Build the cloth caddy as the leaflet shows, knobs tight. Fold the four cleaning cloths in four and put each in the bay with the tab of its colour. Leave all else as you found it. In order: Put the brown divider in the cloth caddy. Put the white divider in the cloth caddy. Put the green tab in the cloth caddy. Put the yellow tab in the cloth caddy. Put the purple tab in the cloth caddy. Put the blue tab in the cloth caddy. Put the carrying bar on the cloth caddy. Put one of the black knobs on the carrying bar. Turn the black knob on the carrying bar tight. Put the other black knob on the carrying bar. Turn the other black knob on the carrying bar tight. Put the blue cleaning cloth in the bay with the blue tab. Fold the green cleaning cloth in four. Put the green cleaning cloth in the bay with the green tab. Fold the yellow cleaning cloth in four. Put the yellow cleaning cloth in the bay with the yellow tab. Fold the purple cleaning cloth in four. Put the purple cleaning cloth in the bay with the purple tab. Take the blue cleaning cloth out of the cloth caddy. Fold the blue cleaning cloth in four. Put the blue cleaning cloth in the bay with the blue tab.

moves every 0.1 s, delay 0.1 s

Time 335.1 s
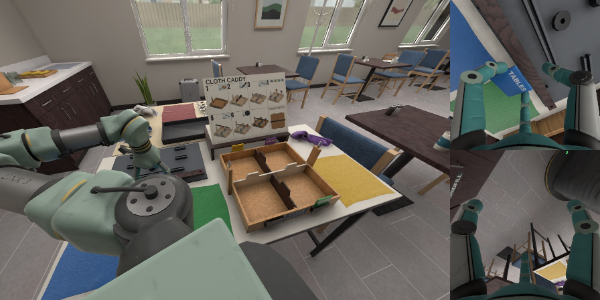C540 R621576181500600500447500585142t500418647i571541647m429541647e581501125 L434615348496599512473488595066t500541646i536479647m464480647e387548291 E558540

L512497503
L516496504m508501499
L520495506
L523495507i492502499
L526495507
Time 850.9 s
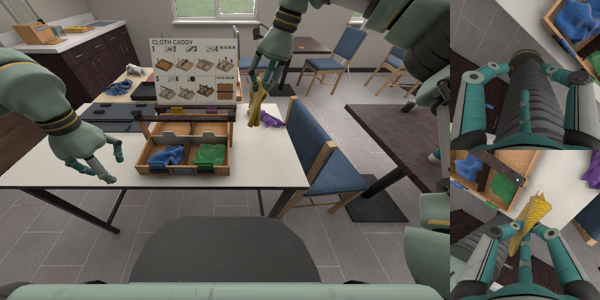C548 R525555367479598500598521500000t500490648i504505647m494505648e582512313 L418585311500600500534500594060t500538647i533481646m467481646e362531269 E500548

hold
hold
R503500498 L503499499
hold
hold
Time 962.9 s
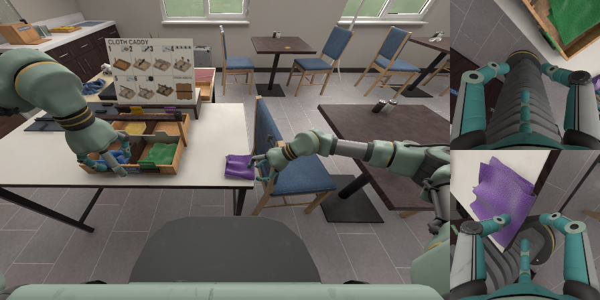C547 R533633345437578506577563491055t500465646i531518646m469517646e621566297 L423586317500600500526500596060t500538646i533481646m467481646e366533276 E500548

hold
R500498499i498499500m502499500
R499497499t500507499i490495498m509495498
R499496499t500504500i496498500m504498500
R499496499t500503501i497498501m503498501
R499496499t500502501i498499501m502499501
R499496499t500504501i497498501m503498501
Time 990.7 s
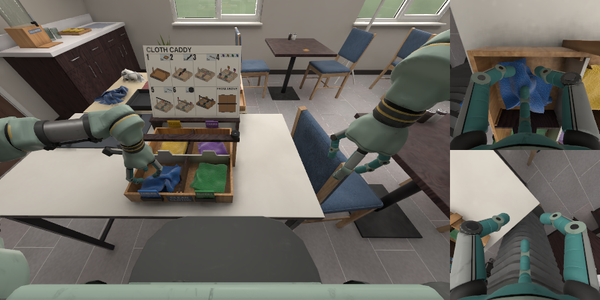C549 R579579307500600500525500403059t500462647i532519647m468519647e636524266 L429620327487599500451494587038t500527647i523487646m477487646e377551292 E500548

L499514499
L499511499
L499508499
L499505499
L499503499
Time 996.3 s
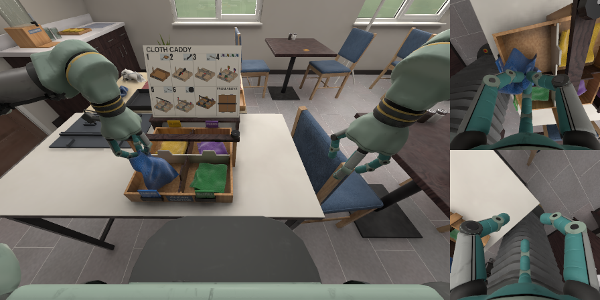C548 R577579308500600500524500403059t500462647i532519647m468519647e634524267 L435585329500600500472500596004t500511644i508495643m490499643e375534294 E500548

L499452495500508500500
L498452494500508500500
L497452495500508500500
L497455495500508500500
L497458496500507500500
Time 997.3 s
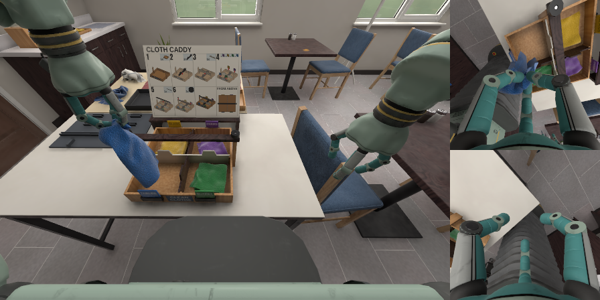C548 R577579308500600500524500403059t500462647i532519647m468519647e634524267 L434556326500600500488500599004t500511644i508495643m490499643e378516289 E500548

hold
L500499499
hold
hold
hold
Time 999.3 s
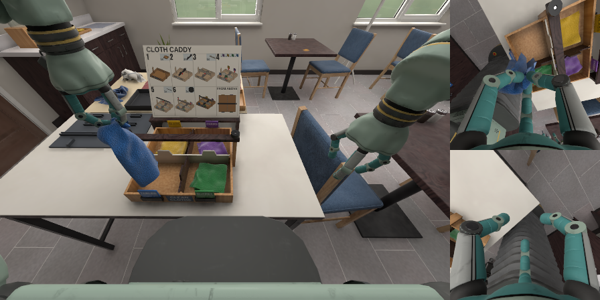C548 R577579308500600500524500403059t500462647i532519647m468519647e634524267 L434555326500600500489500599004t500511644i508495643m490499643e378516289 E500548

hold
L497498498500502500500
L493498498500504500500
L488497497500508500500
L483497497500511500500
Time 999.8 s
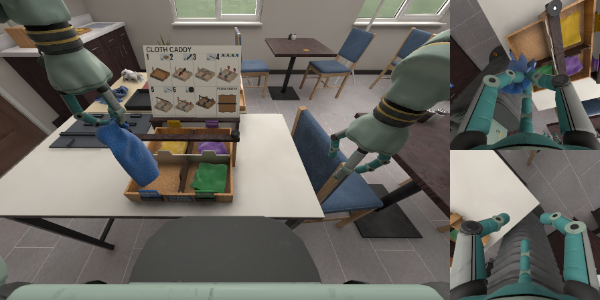C548 R577579308500600500524500403059t500462647i532519647m468519647e634524267 L433555326500600500492500600004t500511644i508495643m490499643e377516288 E500548

L479496496500515500500
L475496495500517500500
L474495495500518500500
L473495495500519500500
L474495495500519500500
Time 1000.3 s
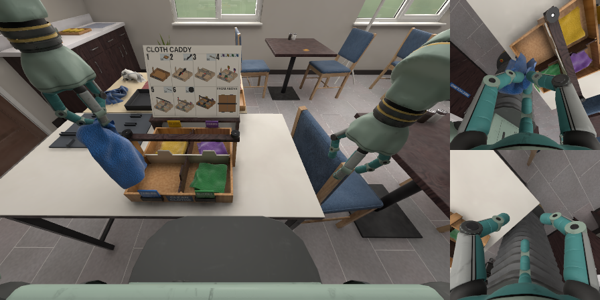C548 R577579308500600500524500403059t500462647i532519647m468519647e634524267 L424554325500600500513500599004t500511644i508494643m490499643e373516282 E500548

L473496495500519500500
L474495495500519500500
L473495495500519500500
L474495495500519500500
L473495495500519500500
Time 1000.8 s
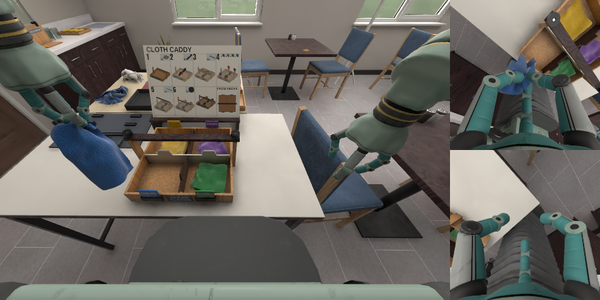C548 R577579308500600500524500403059t500462647i532519647m468519647e634524267 L415553324500600500535500594004t500511644i507494643m490499643e370517277 E500548

L473496496500519500500
L474495496500519500500
L474496495500519500500
L474495495500519501500
L475495495500518500500
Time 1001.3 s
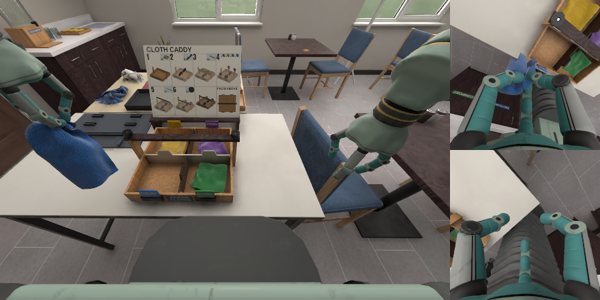C548 R577579308500600500524500403059t500462647i532519647m468519647e634524267 L404552323500600500558500581004t500511644i507494643m490499643e366517269 E500548

L477495496500517500500
L481496497500514500500
L486497497500510500500
L491498497500506501500
hold
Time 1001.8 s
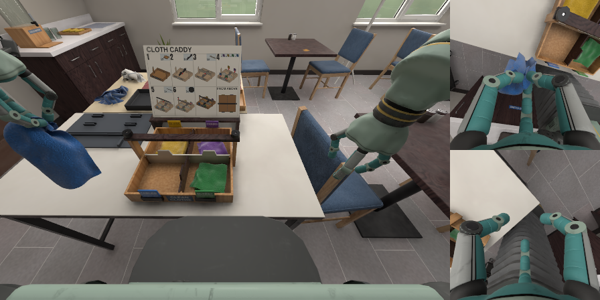C548 R577579307500600500525500403059t500462647i532519647m468519647e635524267 L397551319500600500571500571004t500511644i507494643m490499643e365517262 E500548

hold
hold
hold
hold
hold
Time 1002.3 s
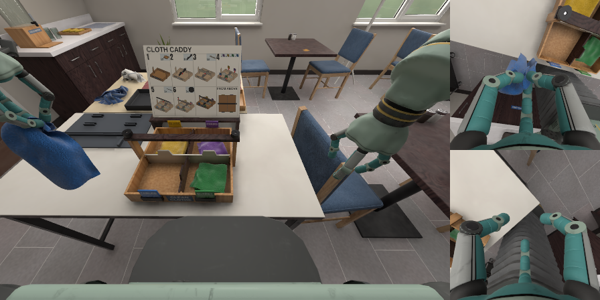C548 R577579307500600500525500403059t500462647i532519647m468519647e635524267 L396551319499600500571501570004t500511644i507494643m490499643e365517261 E500548

B498503500
B493510500
B485521500
R497497496 L496499496501500499500 B477532500
B470542500
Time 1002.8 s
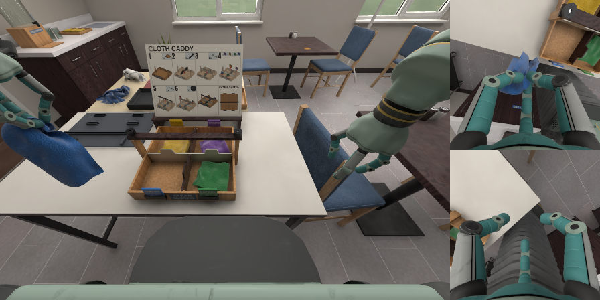C549 R573580306500600500526500403059t500462647i532519647m468519647e630524265 L393551315499600499571501571004t500511644i507494643m490499643e360518256 E500548

B465549500
B462554500
B461556500
B462555500
B465550500
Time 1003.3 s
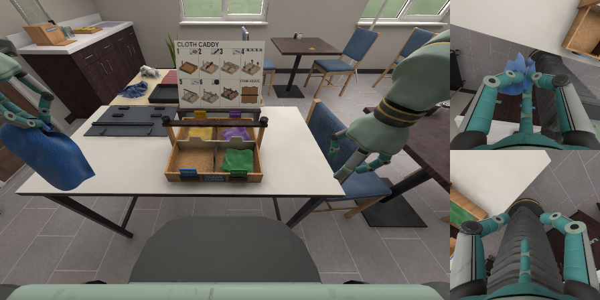C547 R572578305500600500525500403059t500462647i532519647m468519647e630523265 L391550315500600500571500570004t500511644i507494643m490499643e361517258 E500548

B469544500
B475536500
B481526500
B490514500
hold
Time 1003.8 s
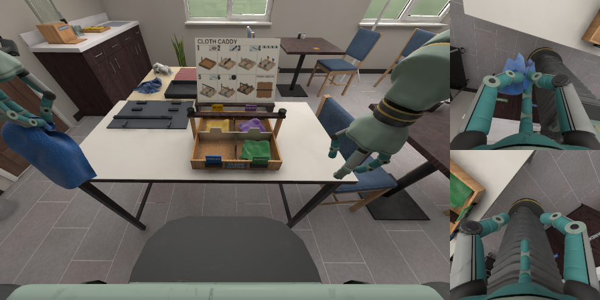C548 R578585305501600500525500403059t500462647i532519647m468519647e636530264 L397557317500600500571499570004t500511644i507494643m490499643e367523260 E500548

hold
hold
hold
hold
hold
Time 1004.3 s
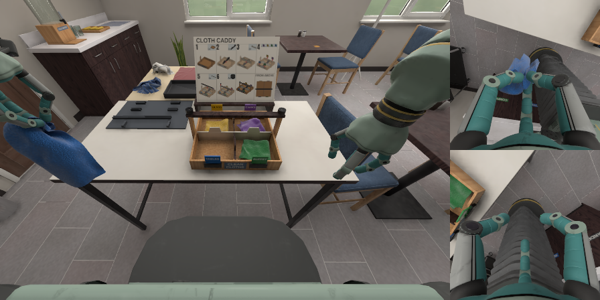C548 R579580307500600500526500403059t500462647i532519647m468519647e636524267 L398551318500600500571500571004t500511644i507494643m490499643e366518259 E500548

L499499498
hold
hold
hold
hold
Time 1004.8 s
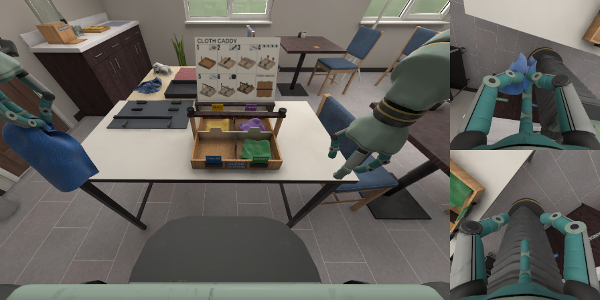C548 R574581307500600500525500403059t500462647i532519647m468519647e631526266 L393553319500600500571500570004t500511644i507494643m490499643e362519261 E500548

hold
hold
hold
hold
hold
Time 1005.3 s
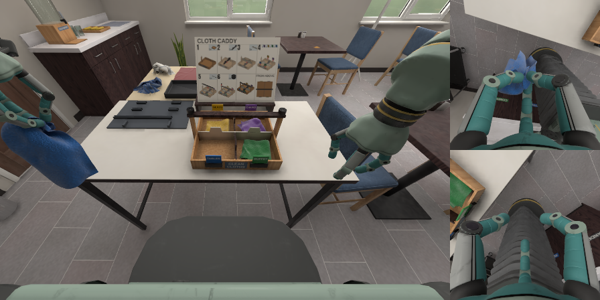C548 R574581307500600500525500403059t500462647i532519647m468519647e631526266 L393552319500600500571500570004t500511644i507494643m490499643e362519261 E500548

E503500
E521501
E552503
E587505
E612506
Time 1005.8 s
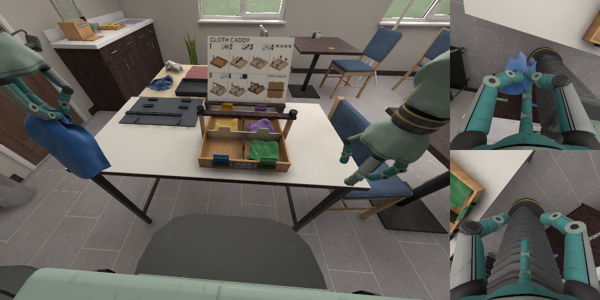C549 R579581301500600500519500402059t500462647i532519647m468519647e633526257 L399552325500600500576500565004t500511644i507494643m490499643e364519270 E506548

E619506
E606505
E575504
hold
hold
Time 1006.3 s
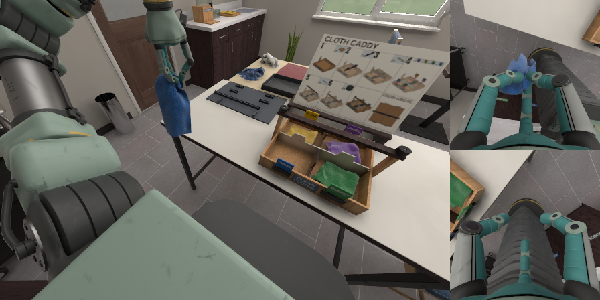C550 R610575251500600500467500406059t500462647i532519647m468519647e635519185 L466546361500600500598500518004t500511644i507494643m490499643e408513331 E537550

hold
hold
hold
hold
hold
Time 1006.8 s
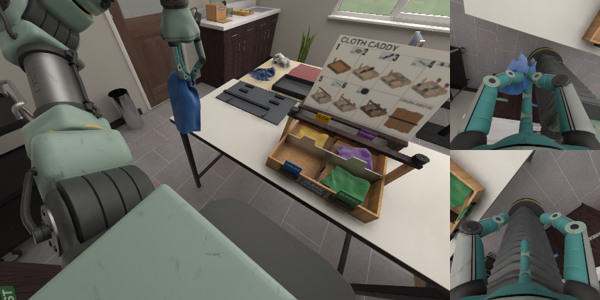C550 R608580245500600500461500408059t500462647i532519647m468519647e629525178 L471552364500600500599500513004t500511644i507494643m490499643e411518337 E538550

hold
hold
L499502498500502500500
L498505498500504500500
L497510497500508500500
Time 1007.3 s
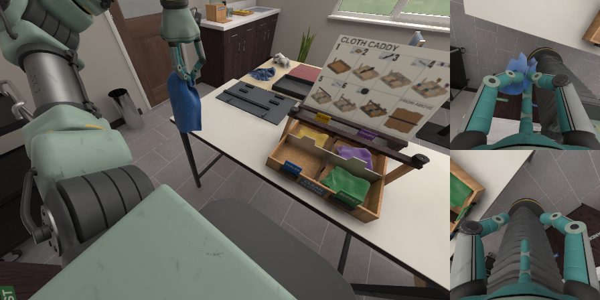C550 R608580245500600500461500408059t500462647i532519647m468519647e629525178 L471552364500600500599500512004t500511644i507494643m490499643e411518337 E538550

L497514497500511500500
L496518497500514500500
L496520497500516500500
L495522496500517500500
L495523496500518500500
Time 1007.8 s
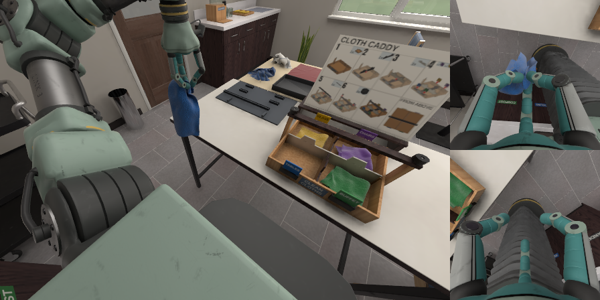C550 R608580245500600500461500408059t500462647i532519647m468519647e629525178 L470559363500600500600500494004t500511644i507494643m490499643e408523338 E538550

L495524496500518500500
L495524496500518500500
L496526496500516500500
L496527497500514499500
L497530498500511500500
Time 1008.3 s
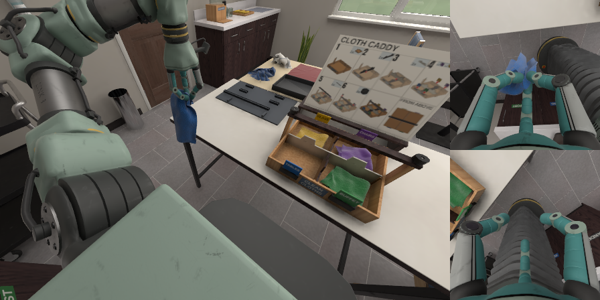C550 R608580245500600500461500408059t500462647i532519647m468519647e629525178 L468569362500600500596500472004t500511644i507493643m490499643e405529337 E538550

L498532498500509500500
L499534498500507500500
L499535498500507500500
L499536499500506499500
L499536499500506499500
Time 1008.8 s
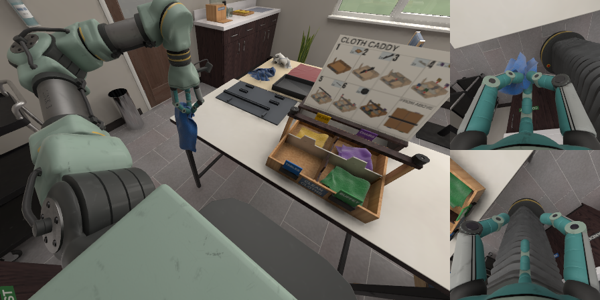C550 R608580245500600500461500408059t500462647i532519647m468519647e629525178 L468581362500600500593500463004t500511644i507493643m490499643e403534338 E538550

L500536499500506499500
L500536499500506500500
L500536498500506500500
L499535498500506500500
L499533498500506500500
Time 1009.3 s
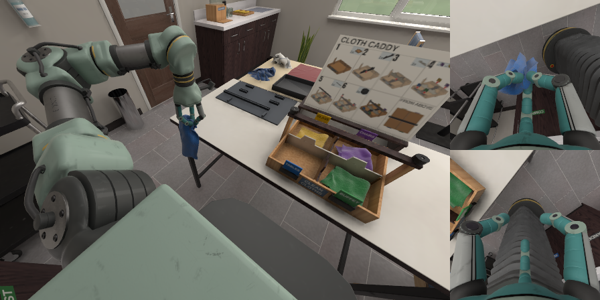C550 R608580245500600500461500408059t500462647i532519647m468519647e629525178 L468596362500600500590500456004t500511644i507493643m490499643e402541338 E538550

L499529499500505500500
L499524499500504500500
L500519499501503500500
L500512499
hold
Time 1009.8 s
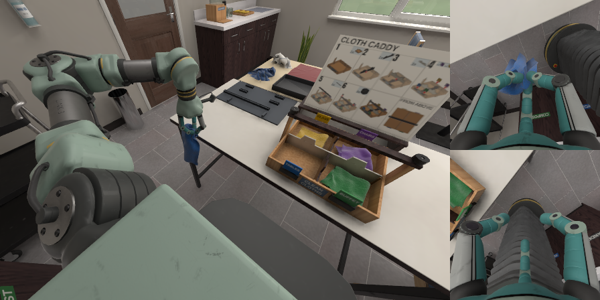C550 R608580245500600500461500408059t500462647i532519647m468519647e629525178 L468606362500600500587500451004t500511644i507493643m490500643e402544338 E538550

hold
hold
hold
hold
hold
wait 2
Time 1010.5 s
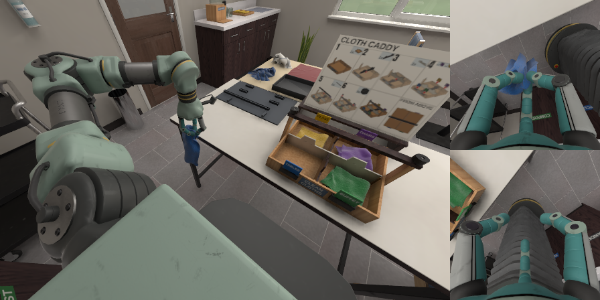C550 R608580245500600500461500408059t500462647i532519647m468519647e629525178 L468607362500600500587500451004t500511644i507493643m490500643e402544338 E538550

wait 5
L502501498500501500500
L505504498
L509508497500502500500
L512511497500502500500e511493508
L515513496500503500500e514494510
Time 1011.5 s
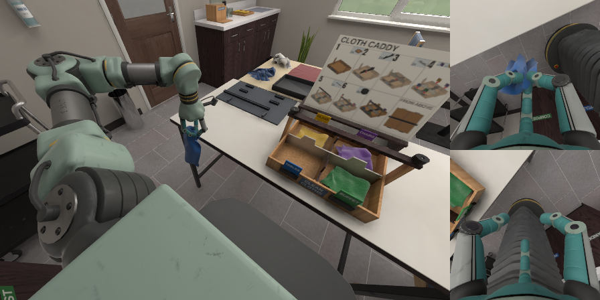C550 R608580245500600500461500408059t500462647i532519647m468519647e629525178 L469608362500600500586500450004t500511644i507493643m490500643e403544339 E538550

L516515496e516494511
L518516496500503500500
L518518496500503500500
L519518496500503499500
L519517498500503499500
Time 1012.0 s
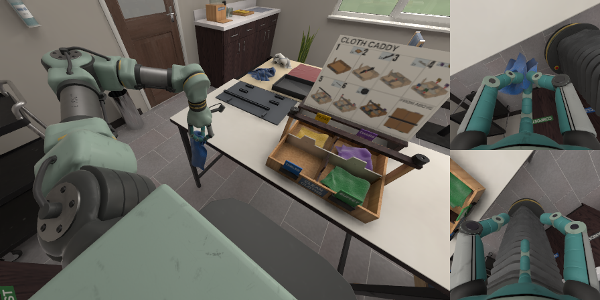C550 R608580245500600500461500408059t500462647i532519647m468519647e629525178 L476615361500600500584500446004t500511644i507493643m490500643e410542344 E538550

L518515500
L517513503500502500500
L516512506
L516511508
L515510510
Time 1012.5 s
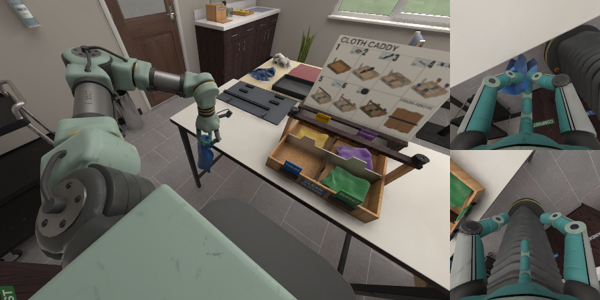C550 R608580245500600500461500408059t500462647i532519647m468519647e629525178 L483621362500600500583500444005t500511644i507493643m490500643e417542348 E538550

L514509511
L511507512
L509506513
L505504514
L503503516
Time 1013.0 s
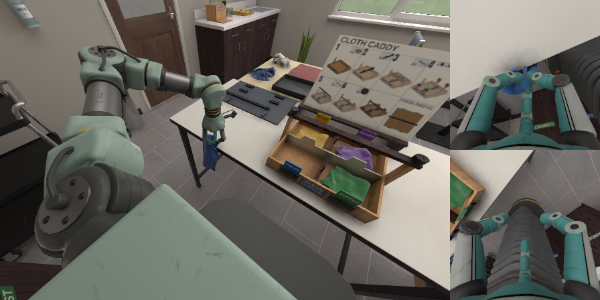C550 R608580245500600500461500408059t500462647i532519647m468519647e629525178 L487624367500600500583500444005t500511644i507493643m490500643e422543351 E538550

L500502517
L498501517
L498500517
L498500517
L498500518
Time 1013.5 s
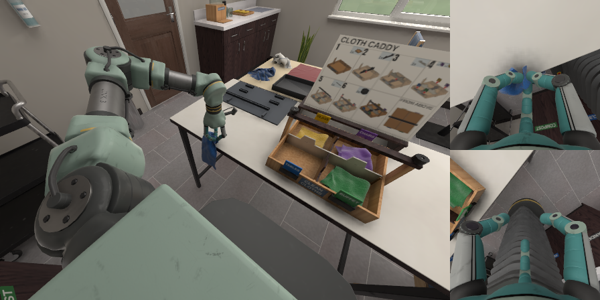C550 R608580245500600500461500408059t500462647i532519647m468519647e629525178 L487625374500600500583500444005t500511644i507493643m490500643e424543351 E538550

L498500518
L498500518
L498500518
L497499518
L497499517
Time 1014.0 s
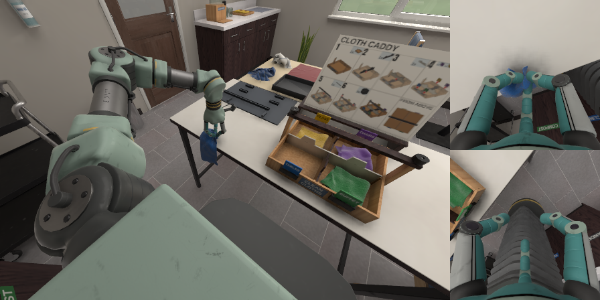C550 R608580245500600500461500408059t500462647i532519647m468519647e629525178 L487626380500600500583500444004t500511644i507493643m490500643e426544352 E538550

L497499516
L498499514
L498499512
L499499509
L499499506
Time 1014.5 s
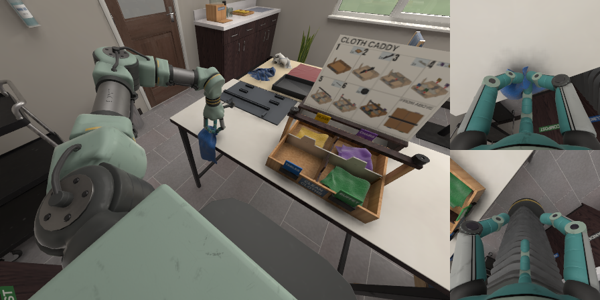C550 R608580245500600500461500408059t500462647i532519647m468519647e629525178 L486626387500600500583500444004t500511644i507493643m490500643e428544353 E538550

hold
hold
hold
hold
hold
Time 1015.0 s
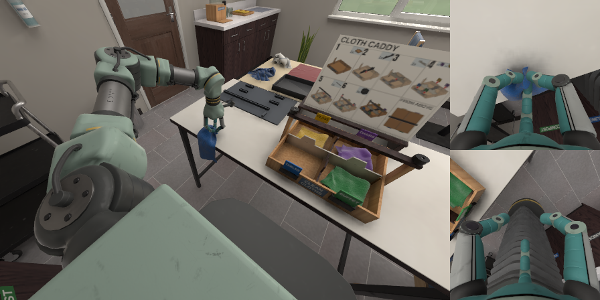C550 R608580245500600500461500408059t500462647i532519647m468519647e629525178 L486626388500600500583500444004t500511644i507493643m490500643e428544353 E538550

hold
hold
hold
hold
hold
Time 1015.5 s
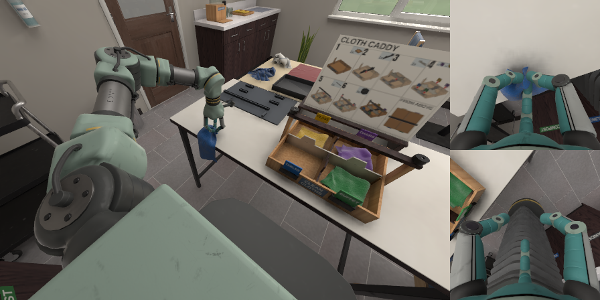C550 R608580245500600500461500408059t500462647i532519647m468519647e629525178 L486626388500600500583500444004t500511644i507493643m490500643e428544353 E538550

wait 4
L500499501
L502499504
L503499509
L505499512500501500500
L505499515
L506499517500502500500
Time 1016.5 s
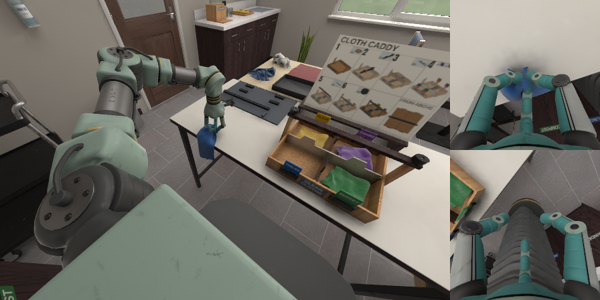C550 R608580245500600500461500408059t500462647i532519647m468519647e629525178 L486626390500600500583500444004t500511644i507493643m490500643e430544354 E538550

L506499519
L507499519500502500500
L508499520501502500500
L508499519
L509499518501502500500
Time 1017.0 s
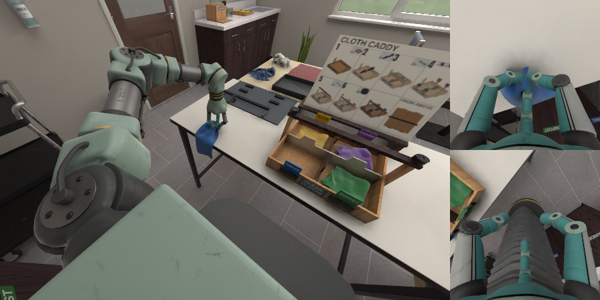C550 R608580245500600500461500408059t500462647i532519647m468519647e629525178 L489626397500600500582500442004t500511644i507493643m490500643e436545355 E538550

L510498518
L512498517
L512498517500501500500
L513499517
L513499517500501500500
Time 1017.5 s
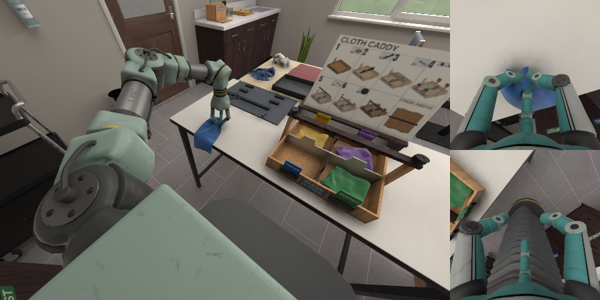C550 R608580245500600500461500408059t500462647i532519647m468519647e629525178 L493626405500600500581500441004t500511644i507493643m490500643e446546357 E538550

L513499517
L512499516501502500500
L511499515
L510499514
L509499511500501500500
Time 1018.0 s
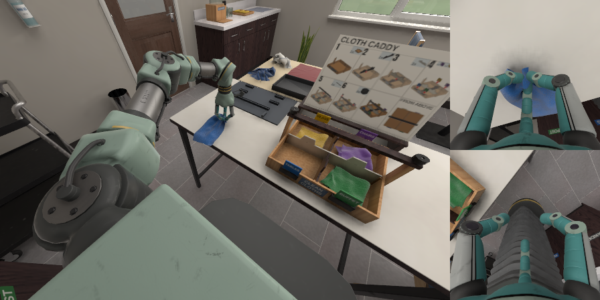C551 R610581245500600500462500408059t500462647i532519647m468519647e631526177 L500627411500600500580500440005t500511644i507493643m490500643e458550357 E538550

L507499509
hold
hold
hold
hold
